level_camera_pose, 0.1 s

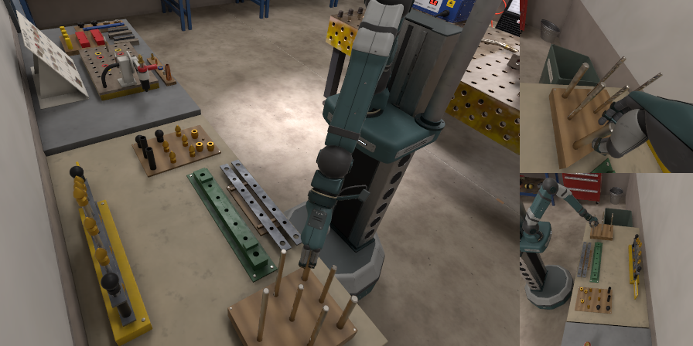R 158 682 438, 0 100 0, -41 0 -91, 24, tips 15 27 124, 24 65 126, 6 66 125. Base. Camera 837, 4 69 72, 100 -5 0
R539671359500600500459500409024t500500500i500500500m500500500 B500500500

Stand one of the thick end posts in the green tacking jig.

R540678360500600500459500409016t500504500i500494500m500495500
